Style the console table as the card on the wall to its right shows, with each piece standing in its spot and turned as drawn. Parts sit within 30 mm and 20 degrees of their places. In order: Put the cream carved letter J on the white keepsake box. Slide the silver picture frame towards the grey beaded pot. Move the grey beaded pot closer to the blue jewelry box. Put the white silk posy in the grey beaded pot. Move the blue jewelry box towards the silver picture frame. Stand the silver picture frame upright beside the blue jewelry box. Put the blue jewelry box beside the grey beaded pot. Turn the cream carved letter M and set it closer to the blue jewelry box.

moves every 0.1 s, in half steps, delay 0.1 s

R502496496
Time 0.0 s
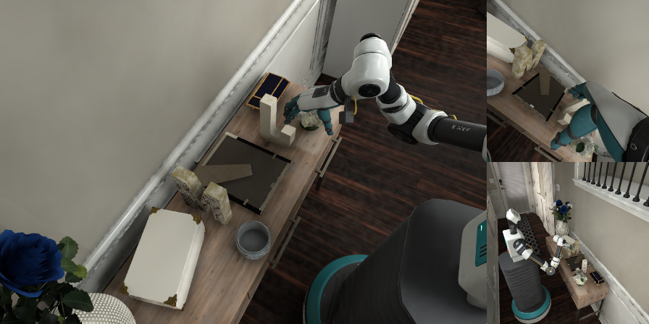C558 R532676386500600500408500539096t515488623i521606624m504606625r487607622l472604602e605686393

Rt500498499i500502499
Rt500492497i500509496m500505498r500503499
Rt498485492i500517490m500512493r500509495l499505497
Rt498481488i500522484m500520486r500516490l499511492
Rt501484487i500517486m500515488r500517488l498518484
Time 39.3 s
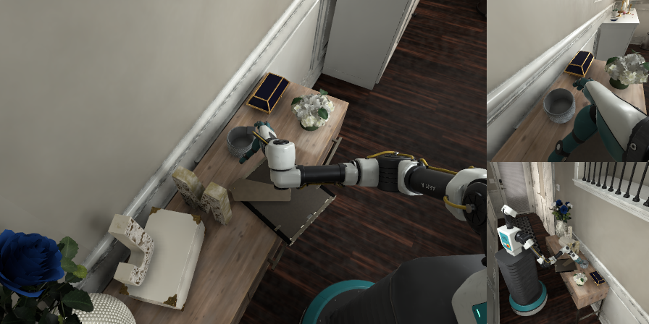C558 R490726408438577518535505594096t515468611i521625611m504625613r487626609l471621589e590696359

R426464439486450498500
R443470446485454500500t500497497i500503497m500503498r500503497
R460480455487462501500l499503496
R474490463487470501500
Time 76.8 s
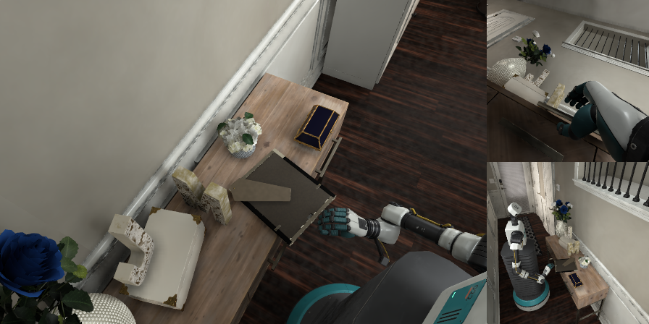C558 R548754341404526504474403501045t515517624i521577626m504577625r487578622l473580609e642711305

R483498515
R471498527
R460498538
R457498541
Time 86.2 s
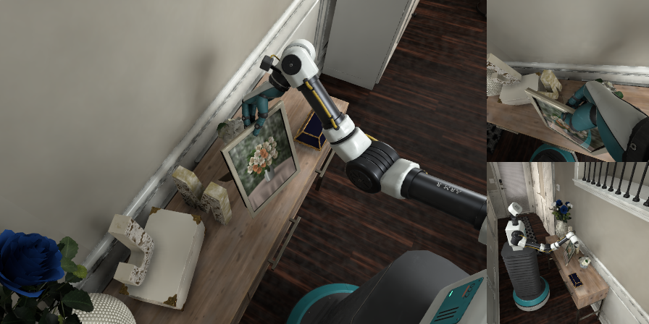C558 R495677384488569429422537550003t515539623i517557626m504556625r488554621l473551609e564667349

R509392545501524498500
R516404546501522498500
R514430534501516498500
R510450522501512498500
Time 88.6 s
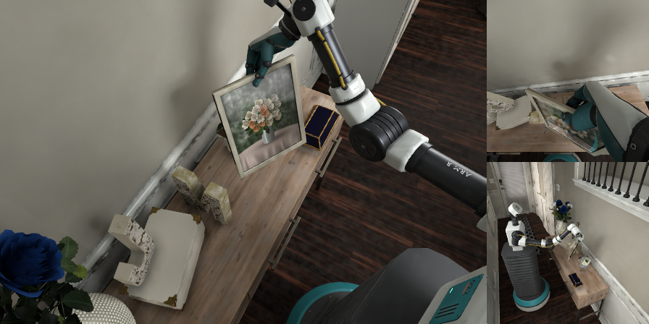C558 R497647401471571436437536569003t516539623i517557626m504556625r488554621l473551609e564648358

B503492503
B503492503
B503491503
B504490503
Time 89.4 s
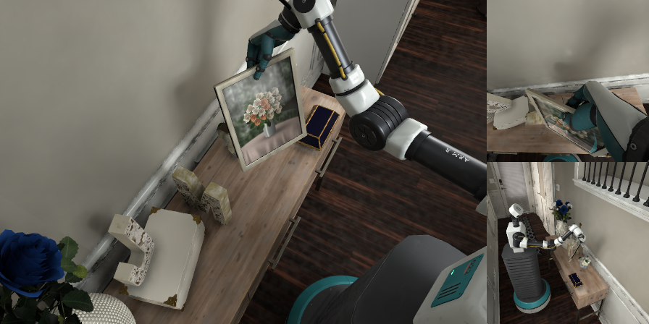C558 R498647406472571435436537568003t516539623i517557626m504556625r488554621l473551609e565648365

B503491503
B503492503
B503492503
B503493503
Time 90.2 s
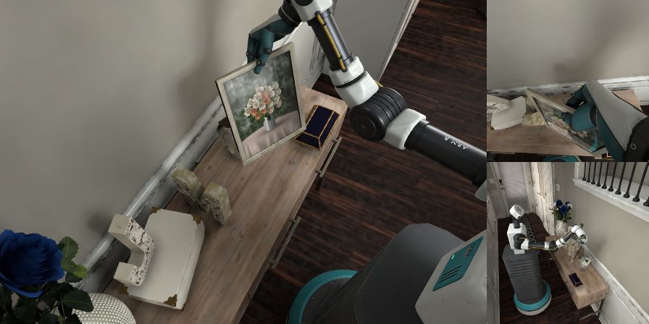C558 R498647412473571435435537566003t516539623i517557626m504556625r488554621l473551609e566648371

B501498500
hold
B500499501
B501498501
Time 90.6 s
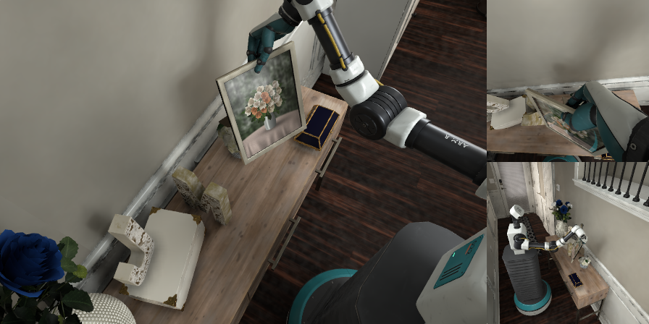C558 R498647412473571435435537566003t516539623i517557626m504556625r488554621l473551609e567648371

B501497501
B501495501
B502494502
B503493503
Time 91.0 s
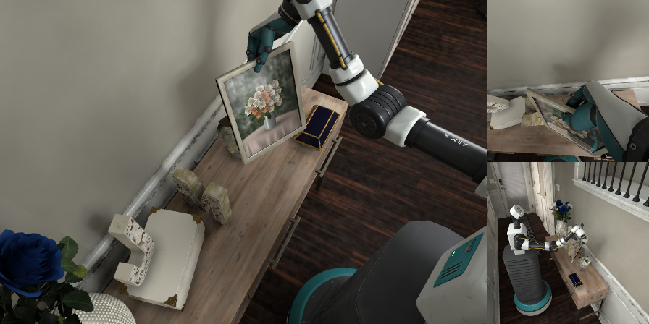C558 R498647413474571435435537566003t516539623i517557626m504556625r488554621l473551609e567648373

B503492503
B503492503
B503492503
B503491503
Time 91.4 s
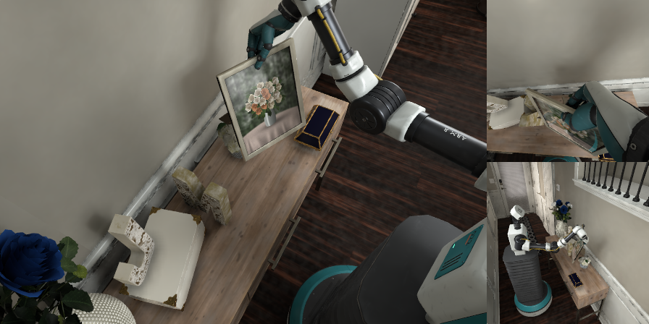C558 R499647416474571434434537566003t516539623i517557626m504556625r488554621l473551609e567648376

B503490503
B503490504
B503490504
B503491503
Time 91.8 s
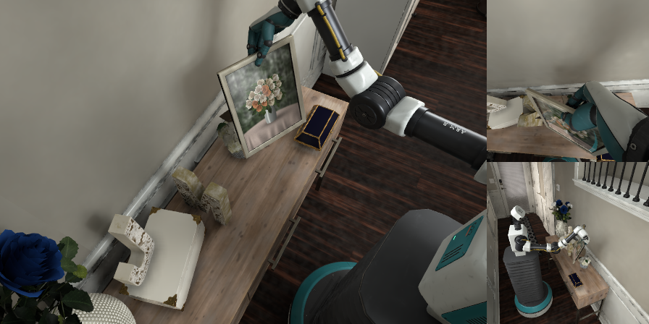C558 R499647419475571434433536565003t516539623i517557626m504556625r488554621l473551609e568648380

B503491503
B503492503
B503493503
B503493502
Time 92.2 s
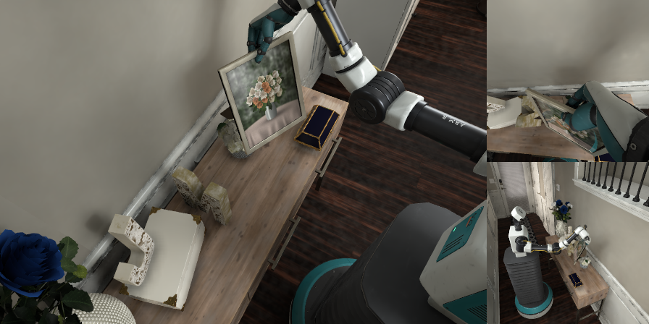C558 R499647421475571434433537564003t516539623i517557626m504556625r488554621l473551609e568648383

B502494502
B501496502
B501497501
B501498501
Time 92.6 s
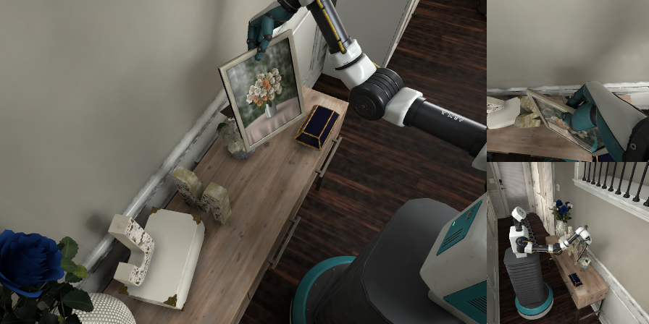C558 R499647424476571434432537564003t516539623i517557626m504556625r488554621l473551609e569648385

hold
B500499500
B500498500
Rl499500500 B501497501
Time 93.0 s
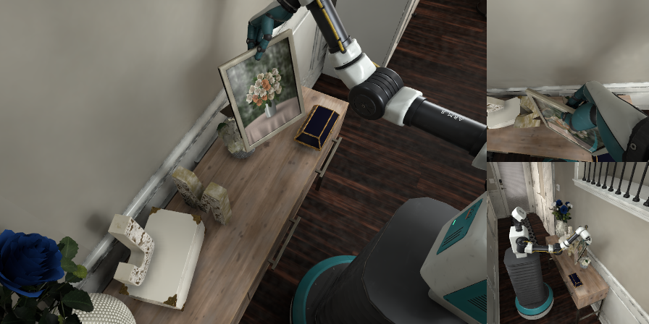C558 R499647424476571434432537564003t516539623i517557626m504556625r488554621l473551609e569648386

B502496502
B502495502
B502493502
B503492502
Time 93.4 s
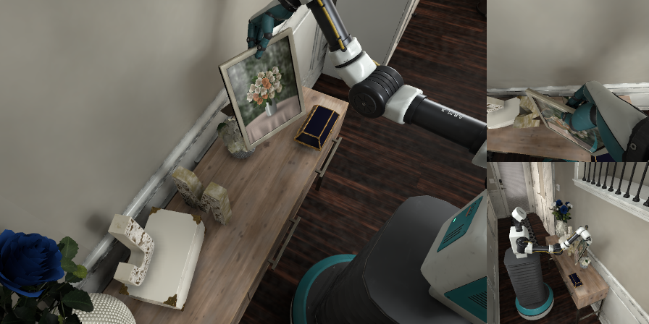C558 R499647425476571434432537563003t516539623i517557626m504556625r488554621l472552609e569648388

B503492503
B503492503
B503491503
B503491504
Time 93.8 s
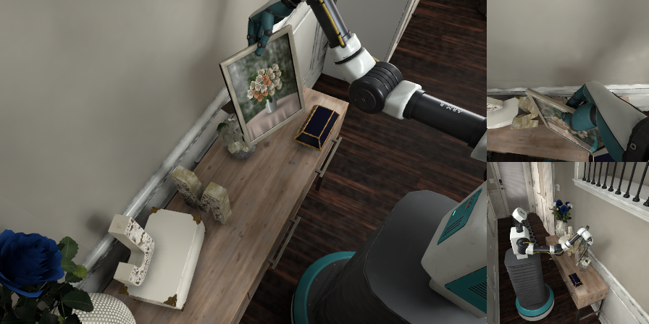C558 R499647428477571433431537563003t516539623i517557626m504556625r488554621l472552609e569648391

B503490504
B503490503
B503490503
B503491504
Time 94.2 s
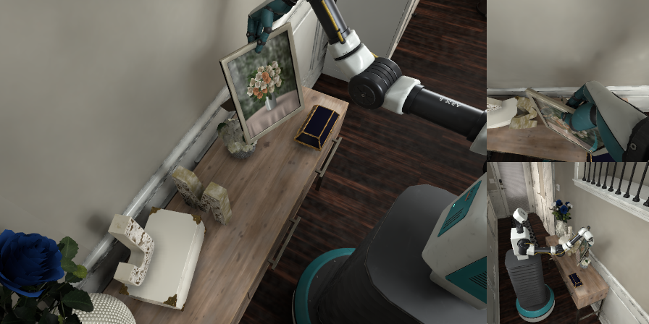C558 R499647431478571433431537562003t516539623i517557626m504556625r488554621l472552609e570648395

B503491504
B503492503
B503492502
B503493502
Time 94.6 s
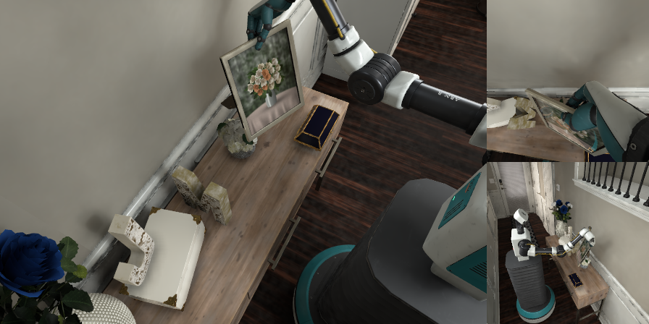C558 R499647433478571433430537561003t516539623i517557626m504556625r488554621l472552609e570648398

B502494502
B501496502
B501497501
B501498501
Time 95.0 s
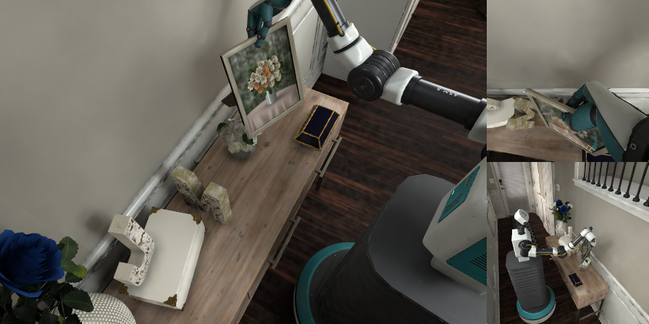C558 R499647436479571433430537561003t516539623i517557626m504556625r488554621l472552609e570648401

hold
B502495502
B504488504
B505485505
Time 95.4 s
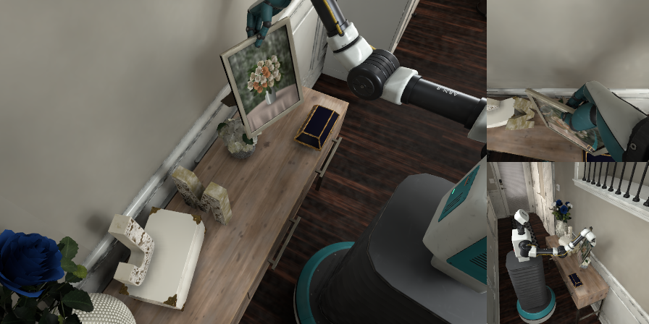C558 R499647436479571433429536561003t516539623i517557626m504556625r488554621l472552609e570648402

B503491503
hold
hold
hold
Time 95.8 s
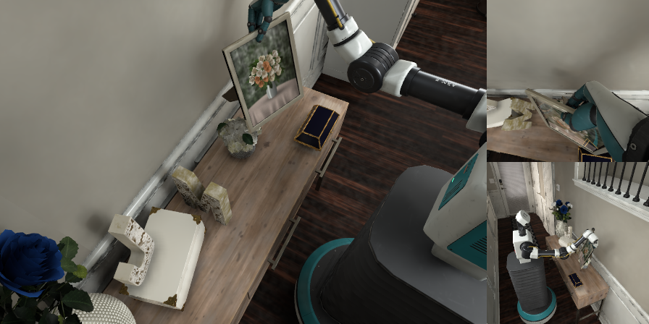C558 R500648442479570432429537560003t516539623i517558626m504556626r488554621l472552609e571648406

hold
hold
hold
hold
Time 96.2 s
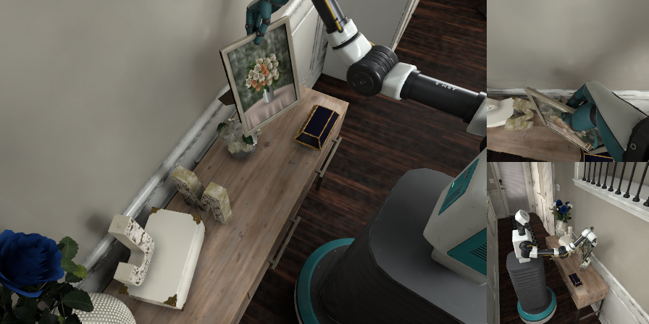C558 R499647439480571433429536560003t516539623i517558626m504556626r488555621l472552609e571648405

hold
hold
Rt505535480m501488494r500496498l501499500
hold
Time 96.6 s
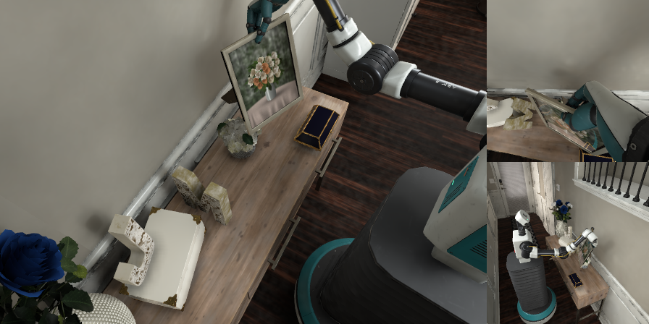C558 R499647440480571432429536560003t516539623i517558626m504556626r488554621l472552609e571648406

R503494499
hold
hold
hold
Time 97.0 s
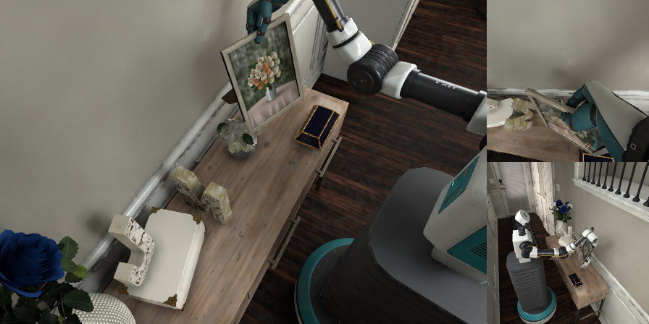C558 R499647440480571432429537560003t516539623i517557626m505556625r487554620l473551609e571648406

hold
R515504506
R528516521498502499500
R545530538498504499500
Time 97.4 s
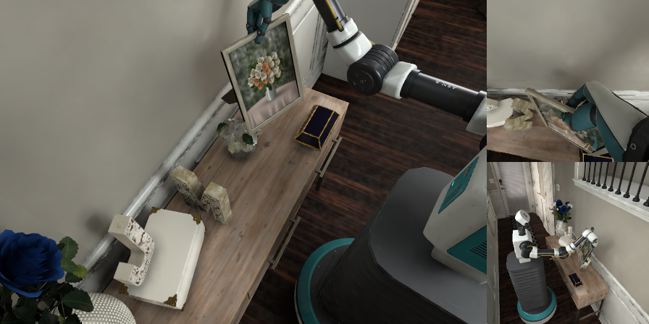C558 R500648440480571433429536560003t516539623i517557626m505556626r487554620l473551609e572648406

R556538552501504498500
R561542560501506498500l499500500
R557540565498508499500
R545542569498510499500
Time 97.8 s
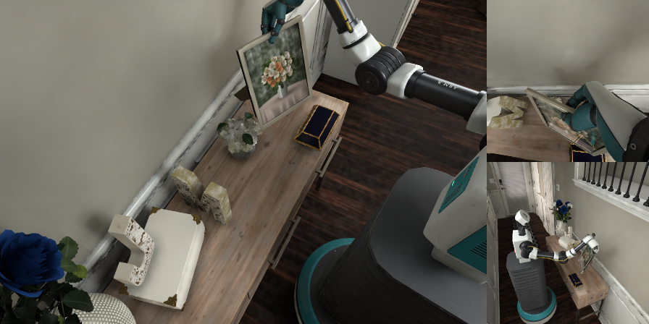C558 R509656450478571433430536562003t516539623i517557626m505556626r487554620l473551609e580655412

R532548568501510498500
R516564554501510498500
R505578541500510500500r501497499l501499500
R500584526500510500500
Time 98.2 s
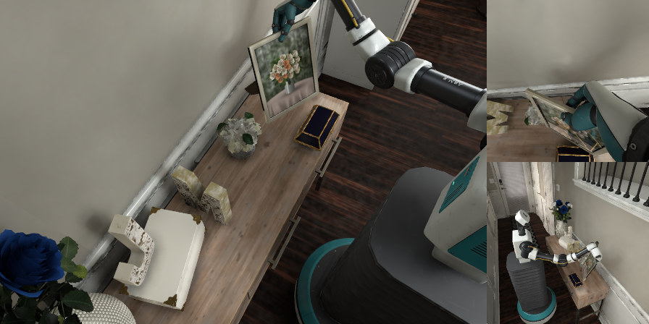C558 R517667465473571435435536567003t516539623i517557626m505556625r487554620l472551609e587655417

R500580515501508498500
R504564502504504500500
R506546490508502501500
R510528487508500501500
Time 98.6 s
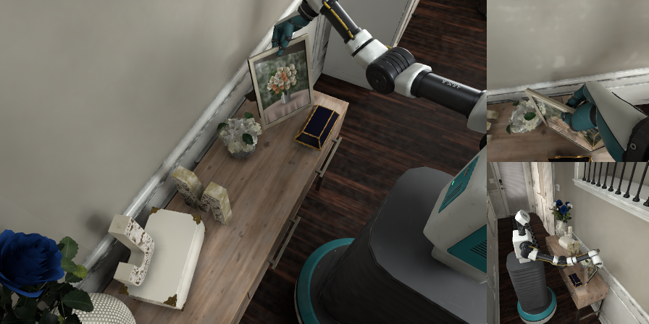C558 R517688471469572438439535571003t516539623i517557626m505556626r488554621l472551609e589661416

R508520486507500503500t503527487i503482493m500491496r500497499
R505510489t501510497i501494499m500497499r500499500
Rt500499500i499501500m500501500r500501500l500501500
Rt499497500i497503500m500503500r500504500l499502500
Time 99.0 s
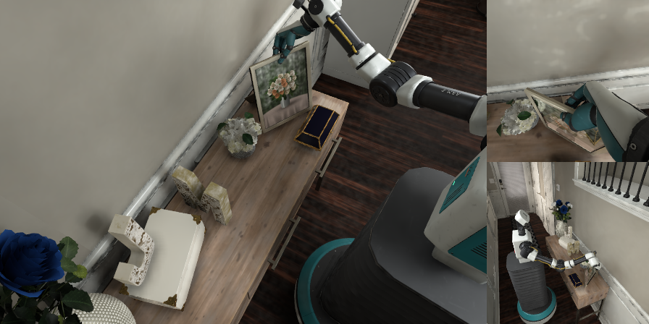C558 R518693470467575442438529573003t517539623i519557626m505556625r488554621l472551609e593670414

Rt499496499i498505499m500506500r500505500l499505500
Rt498484500i500517500m500512500r500512500l500523500
Rt498478499i502514499m500516500r500516501l500524501
Rt498481500i503513500l500518500
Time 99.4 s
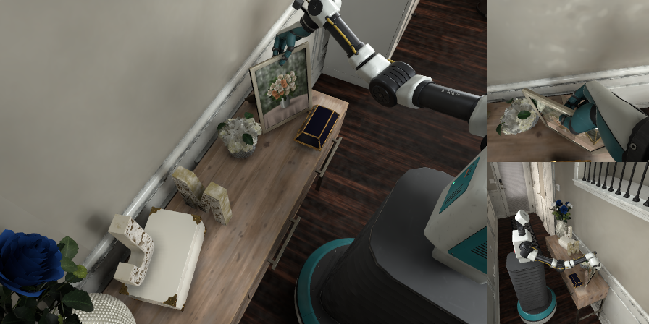C558 R519694470468574442438530573017t516531624i517564626m505563626r488560621l471558609e592670414

Rt500492500i502506499m500508499r500511501l501509499
Rt500500501i502503500m499504500r500506500
Rt500503501
hold
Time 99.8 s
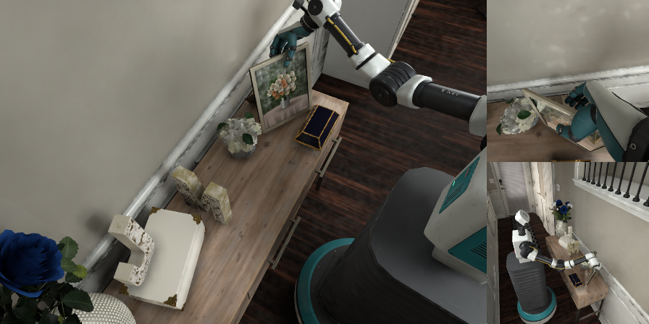C558 R519694470468574442439530573047t515514624i520576625m505575625r488575622l472578609e592670414

hold
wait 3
R499494497
hold
hold
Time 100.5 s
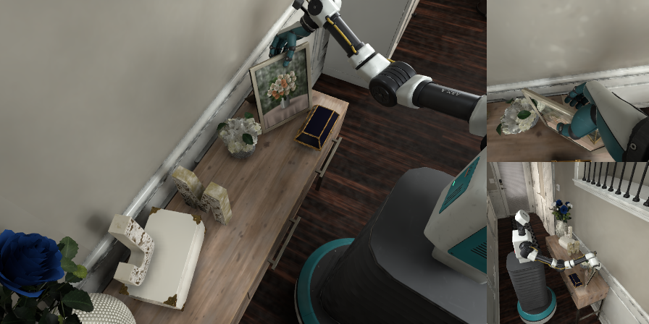C558 R519694470468574441438531573045t515517625i521577626m504577625r488577622l473579609e592670414

hold
R508484508
R514468519r500501500l500501500
R521448533502500501500
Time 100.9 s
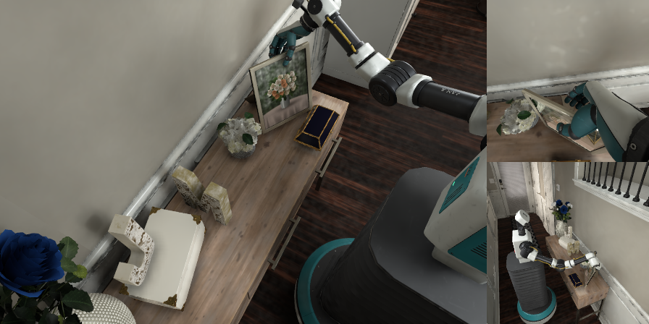C558 R519693470468574441438531573045t515517625i521577626m504577625r488577622l473579609e592668414

R525438539504498502500t500496500i500504500m500504500r500504500l500504500
R518442519512494503500r500504500l500504500
R509454493524490506500t500495500i500505500m500505500r500504500l500504500
R505470474528488505500t500495500i500505500m500505500r500505500l500504500
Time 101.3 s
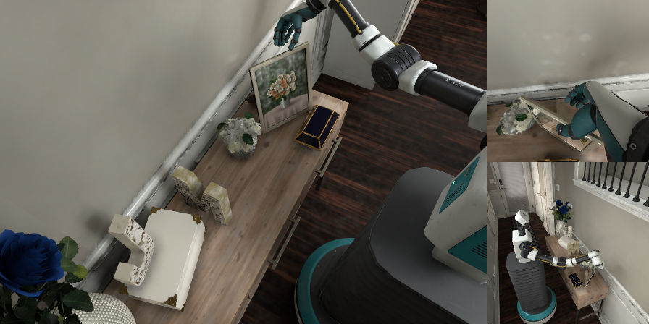C558 R523683478468575443437528573049t515515625i521579626m504579626r488579622l473582609e592660419

R506476466530488506500t500495500i500505500m500505500r500505500l500504500
R508484460530490506500t500494500i500506500m500506500r500506500
R510488456527492507500t500494500i500505500m500505500r500505500l500505499
R510494450529494508500t500494500i500506500m500506500r500506500l500506499
